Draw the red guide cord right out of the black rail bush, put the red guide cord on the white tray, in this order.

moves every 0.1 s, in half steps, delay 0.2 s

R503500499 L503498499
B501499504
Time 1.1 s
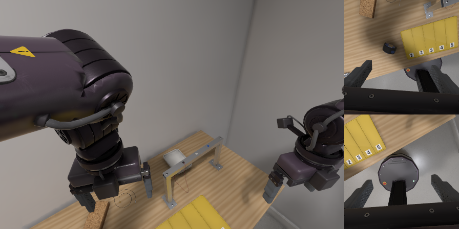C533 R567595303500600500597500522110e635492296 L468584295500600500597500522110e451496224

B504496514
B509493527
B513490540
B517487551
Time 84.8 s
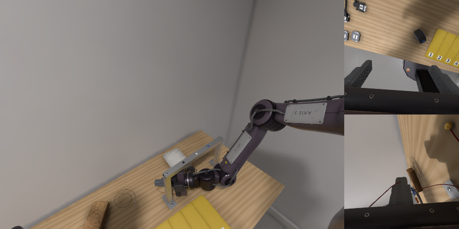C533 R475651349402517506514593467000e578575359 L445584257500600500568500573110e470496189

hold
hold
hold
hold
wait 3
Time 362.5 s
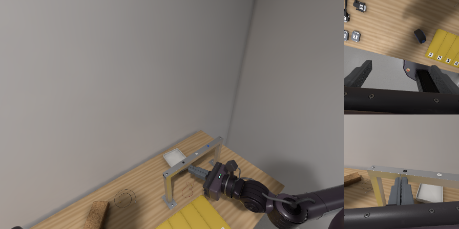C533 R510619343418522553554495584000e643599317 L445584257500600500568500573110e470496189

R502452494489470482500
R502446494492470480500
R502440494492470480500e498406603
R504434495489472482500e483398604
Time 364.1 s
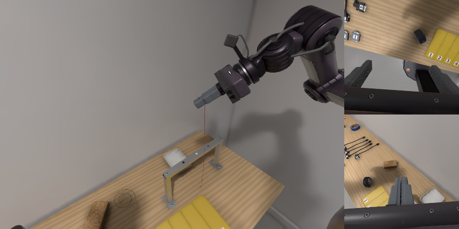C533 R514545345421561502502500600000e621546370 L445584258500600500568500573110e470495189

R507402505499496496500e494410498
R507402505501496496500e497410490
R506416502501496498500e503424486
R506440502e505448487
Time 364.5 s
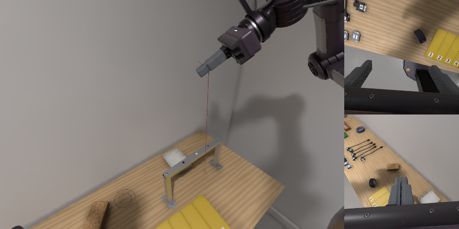C533 R515524347423564499499500600000e619526370 L445584258500600500568500573110e470496189

R504464499e501470492
R503484499
R502496501500500500500
hold
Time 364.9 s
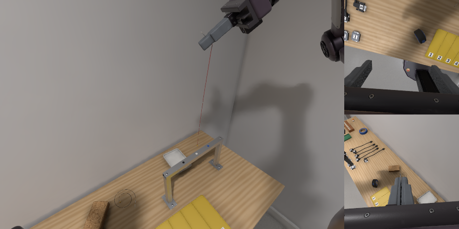C533 R515515347423564498498500600000e620519368 L445584257500600500568500573110e470496189

hold
hold
R503498497
R502498494
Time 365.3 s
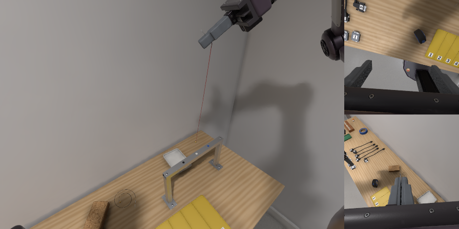C533 R515515347423564498498500600000e620519368 L445584258500600500568500573110e470496189

hold
hold
hold
hold
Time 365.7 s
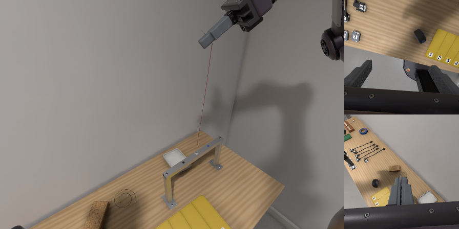C533 R515515347423564498498500600000e620519368 L445584257500600500568500573110e470496189

hold
hold
hold
hold
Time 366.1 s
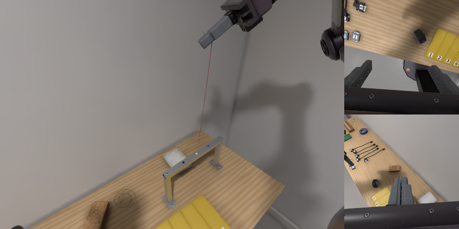C533 R515515347423564498498500600000e620519368 L445584258500600500568500573110e470496189

hold
hold
hold
hold
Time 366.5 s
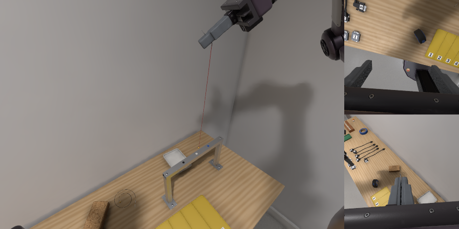C533 R515515347423564498498500600000e620519368 L445584258500600500568500573110e470496189

hold
hold
hold
hold
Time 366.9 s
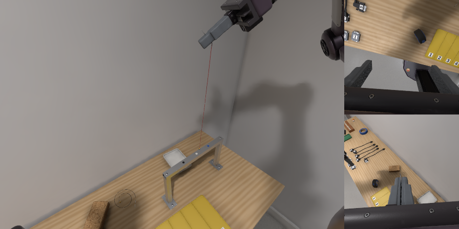C533 R515515347423564498498500600000e620519368 L445584258500600500568500573110e470496189

hold
hold
hold
hold
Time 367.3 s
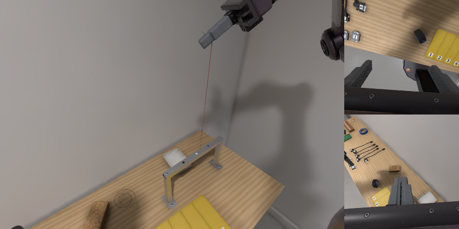C533 R515515347423564498498500600000e620519368 L445584258500600500568500573110e470496189

hold
hold
hold
hold
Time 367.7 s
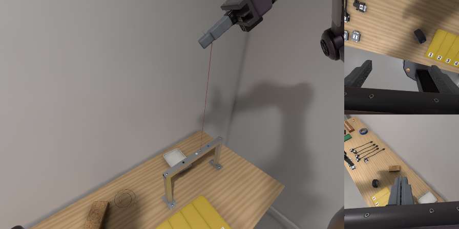C533 R515515347423564498498500600000e620519368 L445584258500600500568500573110e470496189

hold
hold
hold
hold
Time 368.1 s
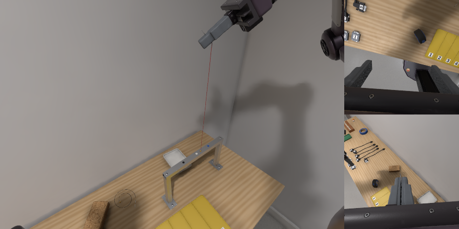C533 R515515347423564498498500600000e620519368 L445584258500600500568500573110e470496189

hold
hold
hold
hold
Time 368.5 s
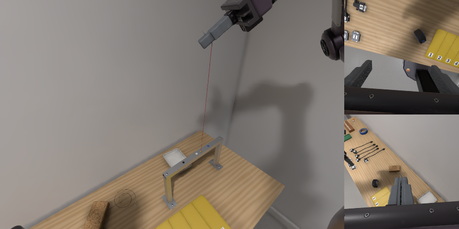C533 R515515347423564498498500600000e620519368 L445584258500600500568500573110e470496189

hold
hold
R499500504
R494500511500498500500e501496498
R486500523e501490496
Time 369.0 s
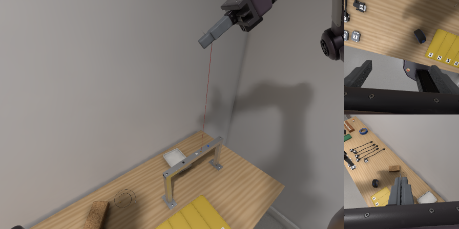C533 R515515347423564498498500600000e620519368 L445584257500600500568500573110e470496189

R478498533e497488497
R468498544500498500500e493482495
R461498552e491478495
R459498558502498501500e485476495
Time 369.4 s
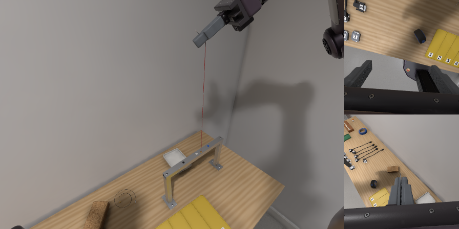C533 R509515355424565497496500600000e620516367 L445584257500600500568500573110e470496189

R458500560502498501500e475480498
R458504560500498500500e468488502
R456510559
R456526559500498500500
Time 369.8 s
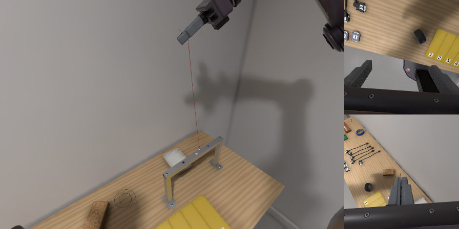C533 R499516368424565496494500600000e615511366 L445584258500600500568500573110e470496189

R459542556
R466562550501500498500
R474576540501500498500
R483586526501498498500
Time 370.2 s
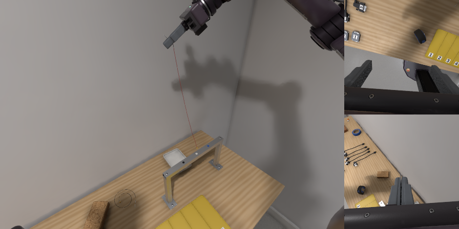C533 R491523380424565495493500600000e607513368 L445584258500600500568500573110e470496189

R490590516
R498592506501500498500
R502594501501502496500
R503592499
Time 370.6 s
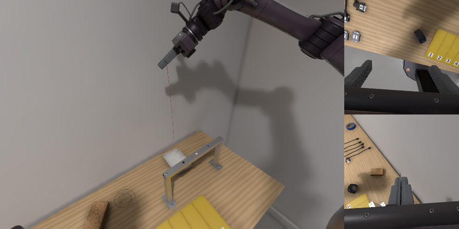C533 R486543386426567494492500600000e607522370 L445584258500600500568500573110e470496189

R503586499501500498500
R503572497e501520503
R503556497501500498500
R503538499501500498500
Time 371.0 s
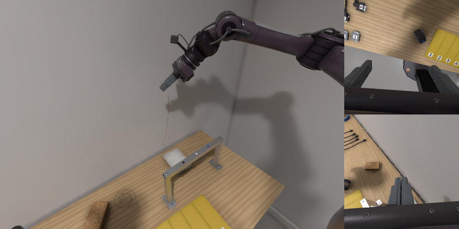C533 R486563386427569495492500600000e610529371 L445584258500600500568500573110e470496189

R503524499
hold
hold
R503498497
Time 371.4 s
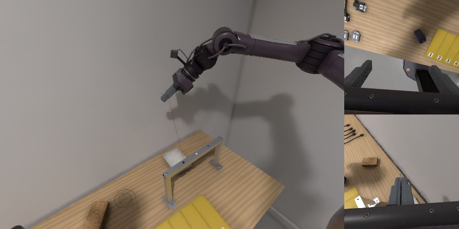C533 R486571386428569495492500600000e610530372 L445584258500600500568500573110e470496189

hold
hold
hold
hold
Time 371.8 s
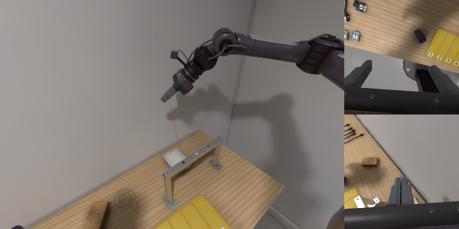C533 R487571386428569495492500600000e610530372 L445584258500600500568500573110e470496189

hold
hold
hold
hold
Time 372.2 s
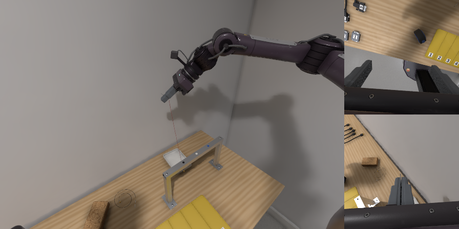C533 R487571386428569495492500600000e610530372 L445584258500600500568500573110e470496189

hold
hold
hold
hold
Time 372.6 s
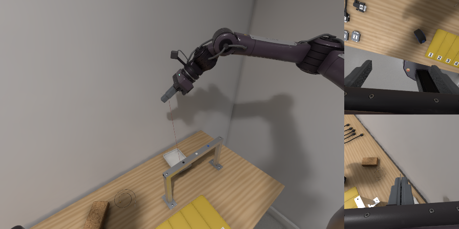C533 R487571386428569495492500600000e610530372 L445584258500600500568500573110e470496189

hold
hold
hold
hold
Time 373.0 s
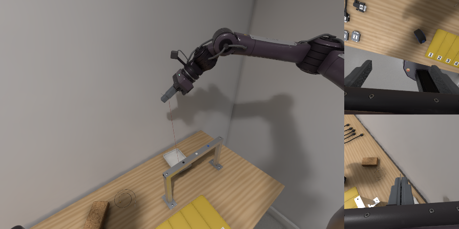C533 R487571386428569495492500600000e610530372 L445584258500600500568500573110e470496189

hold
hold
hold
hold
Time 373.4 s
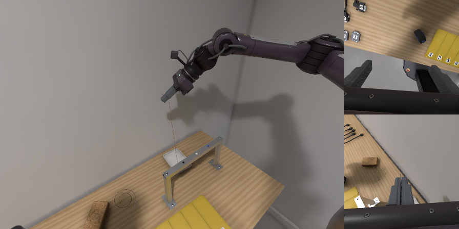C533 R487571386428569495492500600000e610530372 L445584258500600500568500573110e470496189

hold
hold
hold
hold
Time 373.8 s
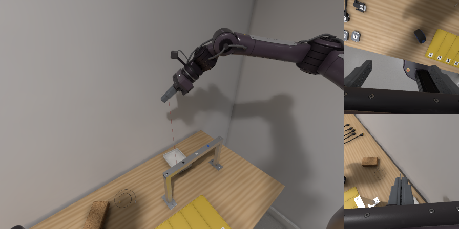C533 R487571386428569495492500600000e610530372 L445584258500600500568500573110e470496189

hold
hold
hold
hold
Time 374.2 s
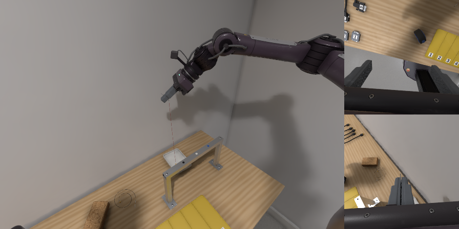C533 R487571386428569495492500600000e610530372 L445584258500600500568500573110e470496189

hold
hold
hold
hold
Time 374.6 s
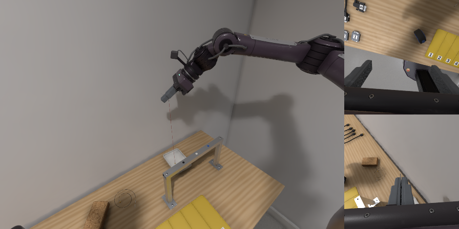C533 R487571386428569495492500600000e610530372 L445584258500600500568500573110e470496189

hold
hold
hold
hold
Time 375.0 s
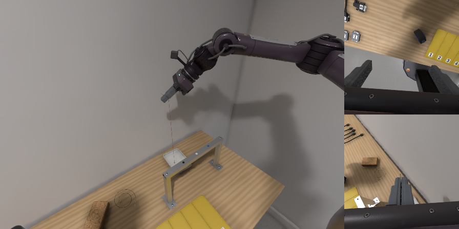C533 R487571386428569495492500600000e610530372 L445584258500600500568500573110e470496189

hold
hold
hold
hold
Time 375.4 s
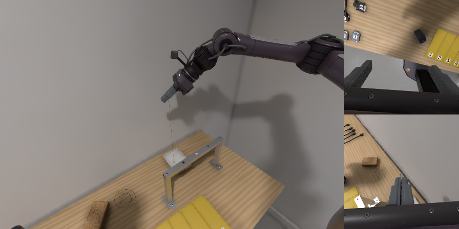C533 R487571386428569495492500600000e610530372 L445584258500600500568500573110e470496189

hold
hold
hold
hold
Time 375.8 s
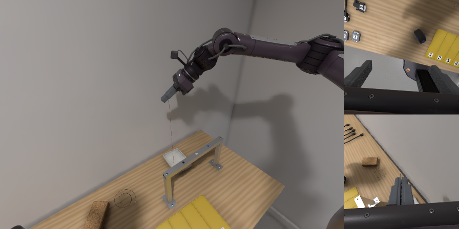C533 R487571386428569495492500600000e610530372 L445584258500600500568500573110e470496189

hold
hold
hold
hold
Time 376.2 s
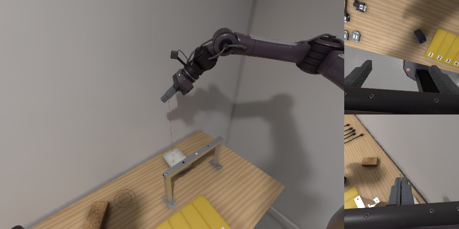C533 R487571386428569495492500600000e610530372 L445584258500600500568500573110e470496189

hold
hold
hold
hold
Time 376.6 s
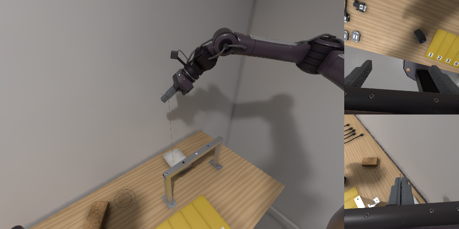C533 R487571386428569495492500600000e610530372 L445584258500600500568500573110e470496189

hold
hold
hold
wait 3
R501504498
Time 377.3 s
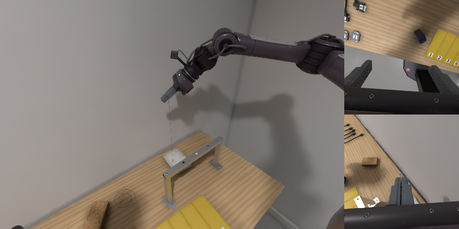C533 R487571386428569495492500600000e610530372 L445584258500600500568500573110e470496189

R501510498499500497500
R503516497
R504522495
R508534488501498498500
R514542479501496496500
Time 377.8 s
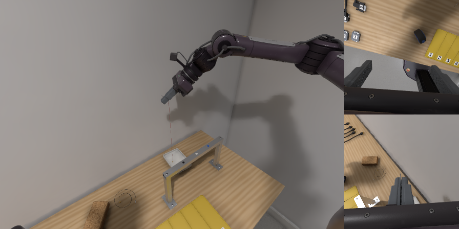C533 R487575385429570494492500600000e610532372 L445584258500600500568500573110e470496189

R528548474501496496500
R541550474500494494500
R543554487501492492500
R537554504501490490500
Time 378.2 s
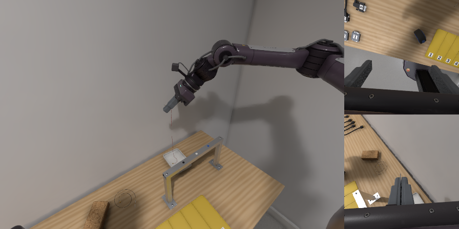C533 R491584381431572493489500599000e614535372 L445584258500600500568500573110e470496189

R524556523502490488500e484500503
R508554537502490488500
R493554544502488488500
R480554544502488488500
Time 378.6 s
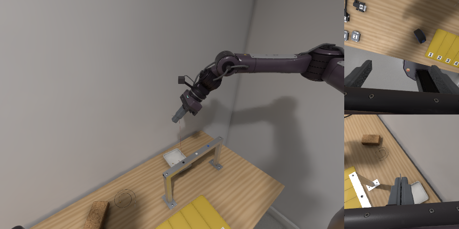C533 R497597384438578489482500598000e612536372 L445584258500600500568500573110e470496189

R470554536504490489500
R464552525504490489500
R463552508504490489500
R467552493503492491500
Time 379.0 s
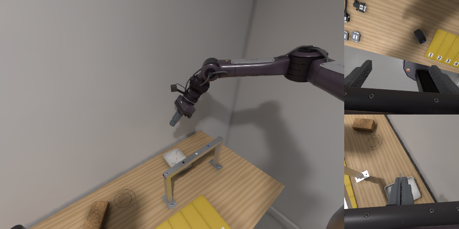C533 R492610393447583485473501596000e595538372 L445584258500600500568500573110e470496189

R479552476505494493500
R490552461505494493500
R506554451502496494500
R520552448501498496500e508518501
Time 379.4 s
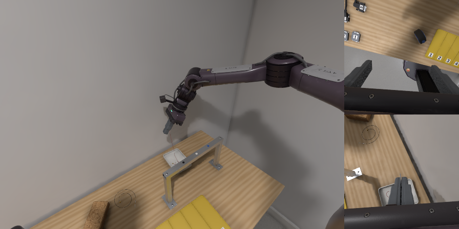C533 R485623389455588483467500594000e584542370 L445584257500600500568500573110e471496188

R533550452e524516504
R541550461
R544554482
R542554500
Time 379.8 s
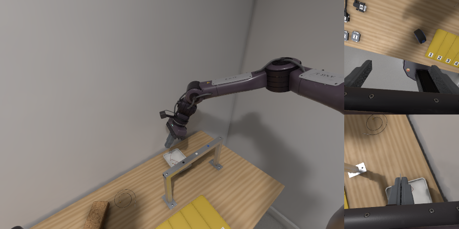C533 R490634380457589484466500594000e589546371 L445584257500600500568500573110e470496189

R532552517
R519552532
R503552541
R492550542
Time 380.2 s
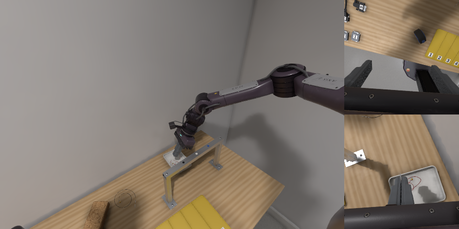C533 R497646382456588484466501594000e592551371 L445584258500600500568500573110e470496189

R486548535
R483544526
R484534516
R489524509502500501500
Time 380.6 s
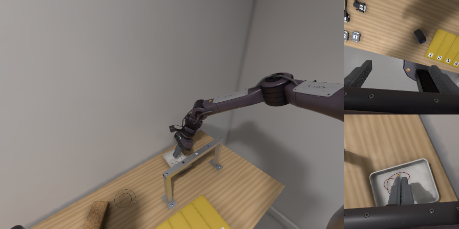C533 R494659391456588483465501594000e581558367 L445584258500600500568500573110e470496189

R494516504
R498508499
R501504498
R503500499
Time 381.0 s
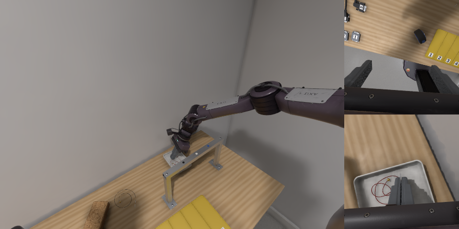C533 R492663392456588483465500594000e576562364 L445584257500600500568500573110e470496189

hold
hold
hold
hold
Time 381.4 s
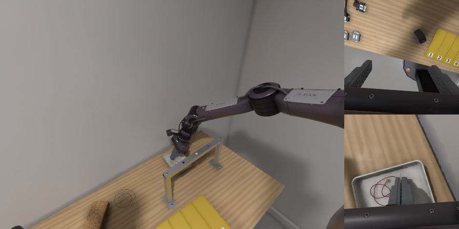C533 R492664392456588484465500594000e576562364 L445584257500600500568500573110e470496189

hold
R503496499
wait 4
R504498499500500500524
hold
hold
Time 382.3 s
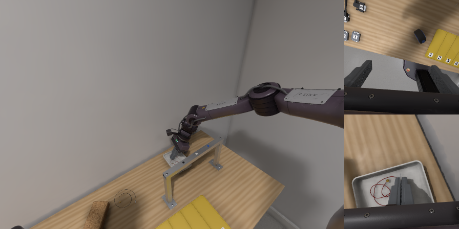C533 R492663392456588484465500594000e576562364 L445584257500600500568500573110e470496189

hold
hold
hold
hold
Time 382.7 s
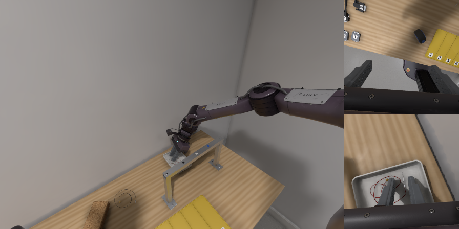C533 R492663393456588484465500594024e576562364 L445584257500600500568500573110e470496189

hold
R505490498
R508476501
R512464502
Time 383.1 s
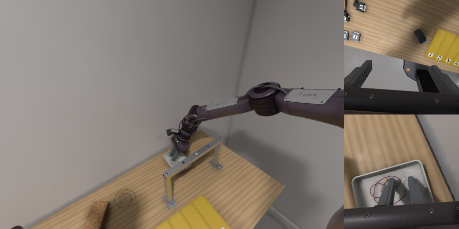C533 R492662393456589484465500594024e576561364 L445584257500600500568500573110e470496189

R515454501
R520446503501500498503e519462519
R522436503502500494500
R527426503503500491509
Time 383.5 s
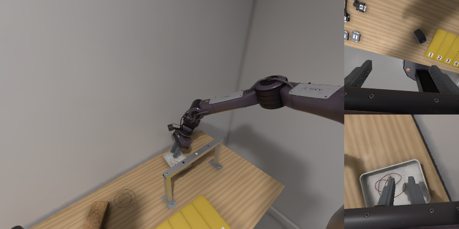C533 R496651394457589484465500594024e583554368 L445584258500600500568500573110e470496189

R533414503505500487500
R537406502505498485505
R537402502505498485500
R535404502505500485504
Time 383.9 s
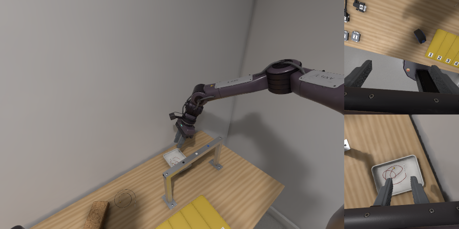C533 R503632395466593488465500594038e590542371 L445584258500600500568500573110e471496189

R534410501503500484500e501446498
R529424502503500486500e495454496
R521446501503500491500e493468495
R513470500
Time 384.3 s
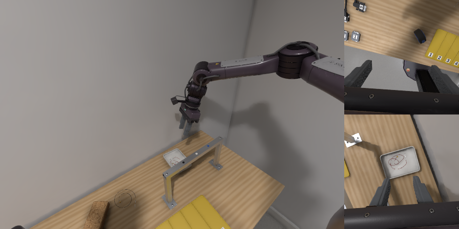C533 R509614395476597491465500594042e593531371 L445584257500600500568500573110e470496189

R506488500
R503496499501500498503
hold
hold
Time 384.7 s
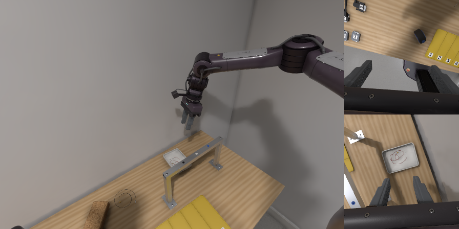C533 R510611396477597492465500594042e593528371 L445584258500600500568500573110e471496189

hold
hold
hold
hold
